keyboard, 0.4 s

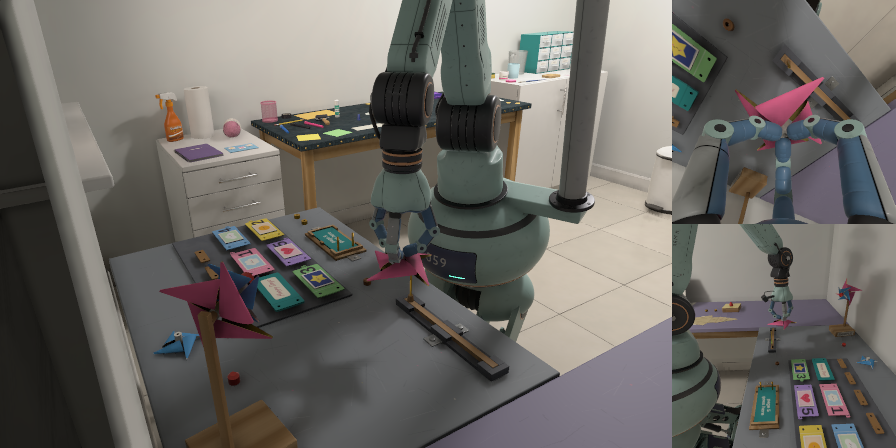R 88 384 713, -1 100 -1, 64 0 -76, 7, tips 0 -11 131, 11 6 132, -10 4 132. Base. Camera 1301, -2 41 91, 100 4 0

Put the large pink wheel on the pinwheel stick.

> d22 f3 w11 e1 x7
